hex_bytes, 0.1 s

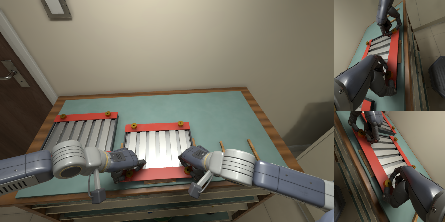R 80 560 245, 0 100 1, -60 0 80, 7, tips 22 31 106, 20 61 108, 6 45 63, -10 42 56, -22 42 51. L -127 561 229, 0 100 -1, -84 -1 -55, 22, tips 17 -22 107, 17 -73 107, 7 -44 74, -10 -40 65, -22 -40 58. Base. Camera 1455, 0 72 69, 100 0 0

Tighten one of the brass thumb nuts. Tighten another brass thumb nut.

800800800800800800FFF800800800800800800800800800800800800800800800800800800800800800C67800800800800800800800800800800800800800800800800800800
